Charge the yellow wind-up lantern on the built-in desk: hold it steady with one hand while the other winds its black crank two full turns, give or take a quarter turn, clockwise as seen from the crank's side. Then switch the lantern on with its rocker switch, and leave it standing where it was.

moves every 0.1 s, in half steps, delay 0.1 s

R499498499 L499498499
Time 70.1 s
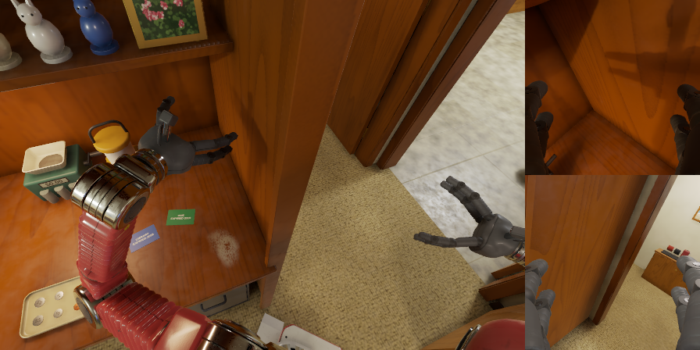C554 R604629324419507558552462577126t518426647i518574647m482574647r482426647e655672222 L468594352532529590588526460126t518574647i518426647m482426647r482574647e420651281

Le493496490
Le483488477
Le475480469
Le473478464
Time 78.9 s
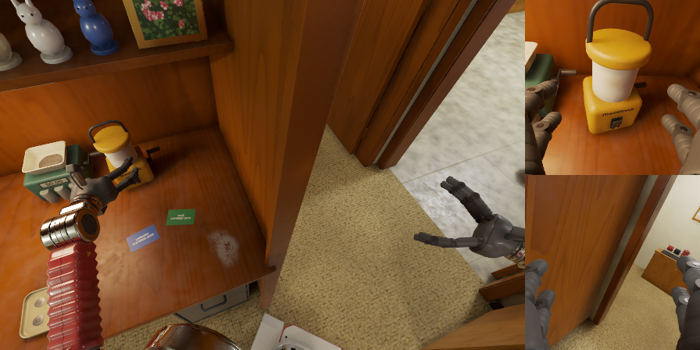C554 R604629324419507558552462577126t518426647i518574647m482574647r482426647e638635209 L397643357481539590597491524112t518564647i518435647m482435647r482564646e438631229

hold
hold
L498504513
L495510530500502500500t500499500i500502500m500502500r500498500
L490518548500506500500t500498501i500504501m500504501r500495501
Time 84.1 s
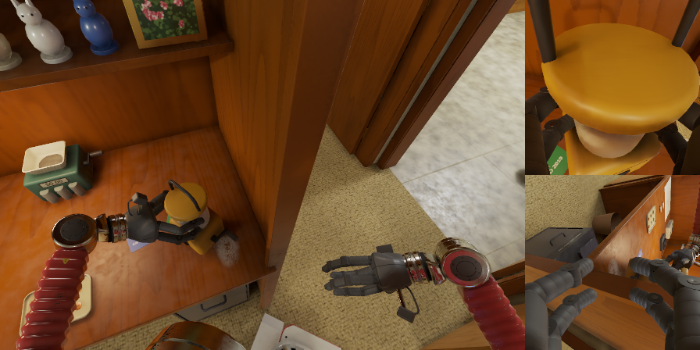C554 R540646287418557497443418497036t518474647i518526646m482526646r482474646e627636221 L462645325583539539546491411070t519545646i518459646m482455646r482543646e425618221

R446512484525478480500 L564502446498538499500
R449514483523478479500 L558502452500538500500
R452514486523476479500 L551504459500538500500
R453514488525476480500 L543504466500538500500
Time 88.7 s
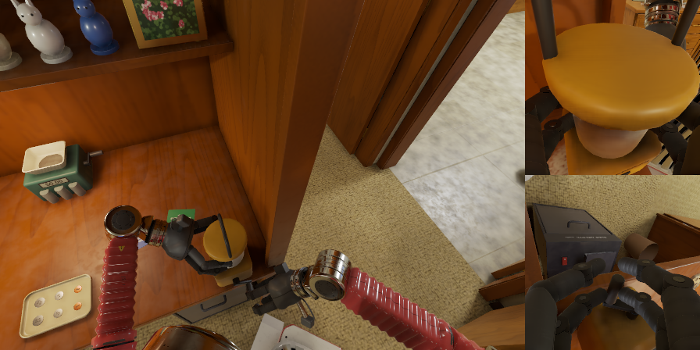C554 R500678285440580497435448444011t518486646i518514647m482514647r482486647e603632241 L481653308592539495498491400070t519545646i518459647m482455646r482543646e445635232

R453510484496500514500
R453504484496500514500
R455494485495500516500r500501499
R458484484494500513500e486498507
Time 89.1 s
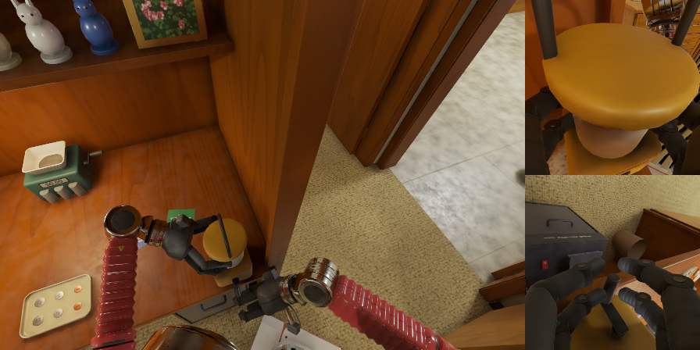C554 R492680282433574495440441446011t518486646i518514647m482514647r482485647e599634238 L481653308592539494498491400070t519545646i518459647m482455646r482543646e445635232

R464476489496500509500e499488523
R470468490497500508500r500502499e501486524
R478460493498498506500 Li501551479m501553482r501449482
R486456496r500504499 L500504500
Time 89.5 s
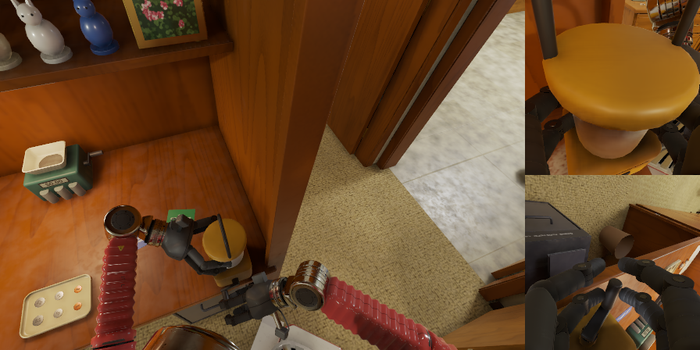C554 R484675279427568492445435448012t518486646i518514647m482514647r482483647e597632242 L481653308592539494497491400070t519545646i518459647m482455646r482543646e445635232

R497458498501500498500
R509464504502500494500r500505499
R522472510503500492500
R532480513504500491500
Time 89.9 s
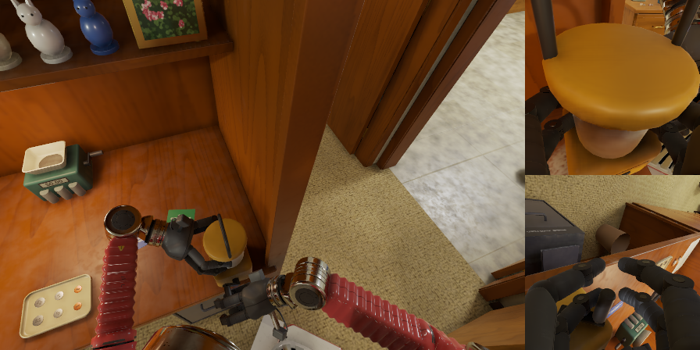C554 R483668279428569492444436448012t518486646i518514647m482514647r482485647e598631244 L481653308592539494497491400070t519545646i518459647m482455646r482543646e445635232

R544488517504500486500
R550492518505500484500r500504499
R552496519505500484500
R549500520507500485500r500505498
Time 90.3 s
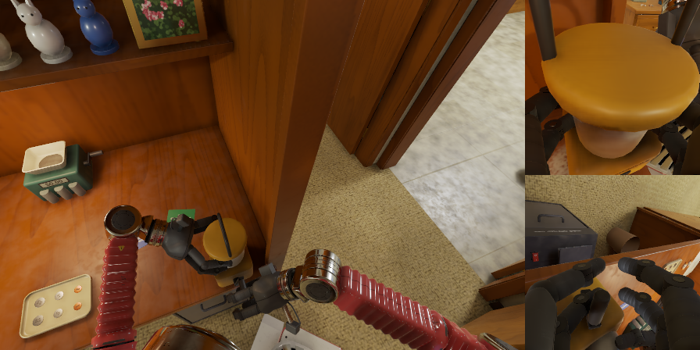C554 R493666282435576495438443446012t518486646i518514647m482514647r482485647e604628248 L481653309592539495498491400070t519545646i518459646m482455646r482543646e445635232

R544508517506500487500r500505498
R537518512505500489500 Lt499466493i501551480m501553482r501448482
R530526510503500492500 Li501551480m501553482r501448482
R519526508502500494500m500496498 Li501551480m501553482r501448482
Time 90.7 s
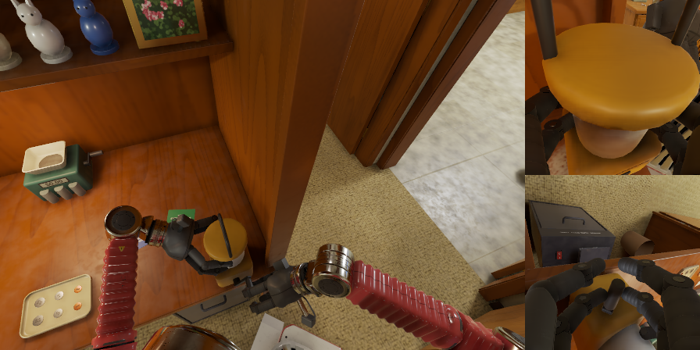C554 R502668285442581498434451444012t518486646i518514647m482517648r482488646e609626249 L482653308592539495498491400070t519545646i518459647m482455646r482543646e445635232

R509524504m500496498r500501500 Li501551479m501553482r501448482
R502514501m500498499r500497501 Li501551479m501553482r501448482
Li501551479m501553482r501448482
Li501551480m501553482r501448482
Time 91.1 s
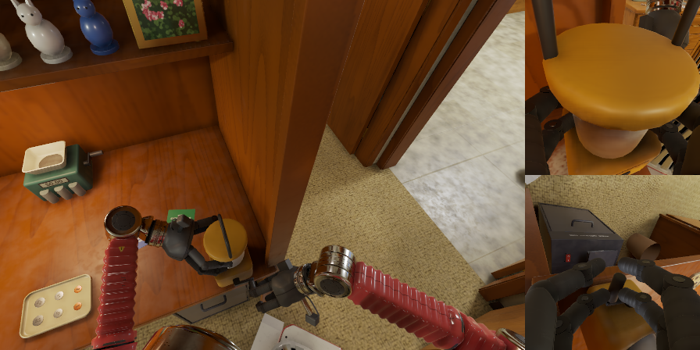C554 R504673286443582498433452444012t518486646i518514647m482514646r482488646e609627248 L482653308592539495498491400070t518545646i518459646m482455646r482543646e445635232

R498500499m500500501 Li501551479m501553481r501448482
Rr500499500 Li501551479m501553482r501448482
Li501551479m501553482r501448482
Li501551479m501553482r501448482
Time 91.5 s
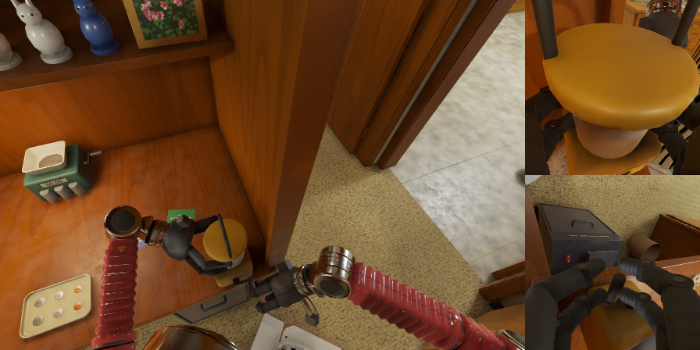C554 R504673286443582498433452444012t518486646i518514647m482514647r482486646e609627248 L482653308592539495498491400070t518545646i518459646m482455646r482543646e445635232

R500504500 Li501551479m501553482r501448482
R498510499499500502500 Li501551479m501553482r501448482
R489520495498500503500m500500499 Li501551479m501553482r501448482
R478524493497500508500 Li501551479m501552482r501448482
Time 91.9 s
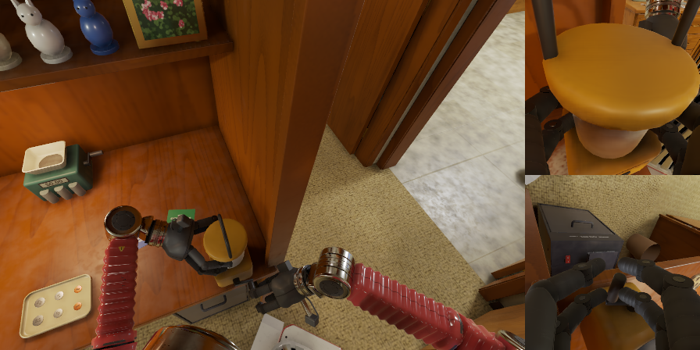C554 R503675286442582498433451444012t518486646i518514647m482514647r482486646e609628247 L482653308592539495498491400070t518545646i518459646m482455646r482543646e445635232

R469522489496500509500 Li501551479m501553482r501448482
R463520488495500511500 Li501551479m501553482r501448482
R455514485496500514500 Li501551479m501553482r501448482
R452506483495500516500 Li501551479m501553481r501449482
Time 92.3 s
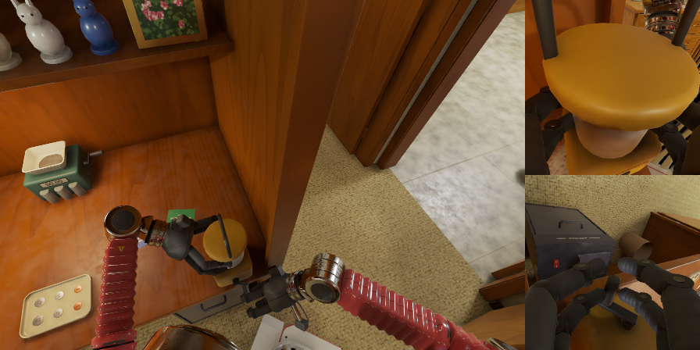C554 R497679283437577495437445445012t518486646i518514647m482514646r482484647e605630245 L481653308592539494498491400070t518545646i518459646m482455646r482543646e445635232

R454498482496500514500
R456490483496500514500r500502500
R461480487497500512500
R466472490496500509500r500503499 Lt500465493i501551479m501552482r501448482
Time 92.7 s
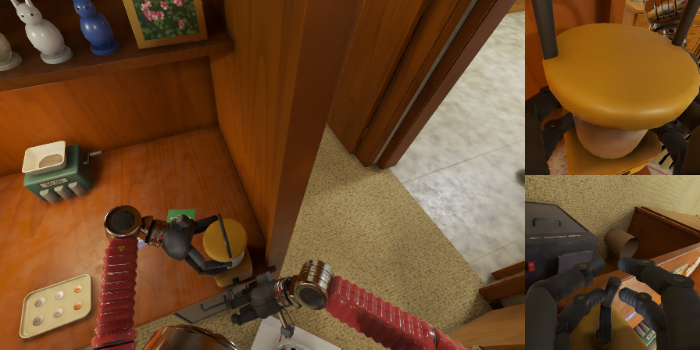C554 R487678279428570493444436447012t518486646i518514647m482514646r482485647e599632242 L481653308592539494498491400070t518545646i518459647m482455646r482543646e445635232

R475462491497500508500
R480456494
R491458496500500500500m500499500r500504499 Li501551479m501552482r501449483
R502460501501500496500r500504499 Li501551479m501552481r501449482
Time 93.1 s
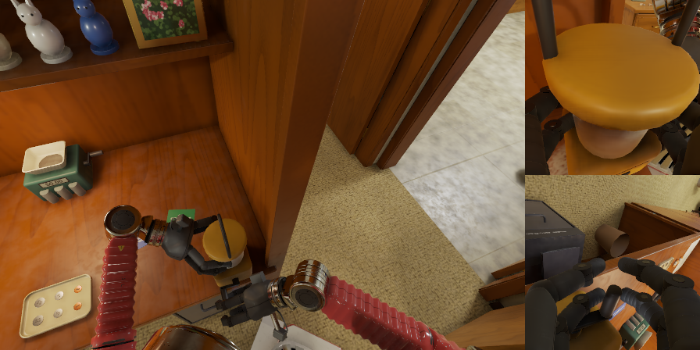C554 R483670278426567492445434448012t518486646i518514647m482514646r482485647e597632243 L481653308592539494497491400070t518545646i518459647m482455646r482543646e445635232

R517468506503500492500r500504499
R528476511504500491500
R538486515505498489500
R546490518504498486500
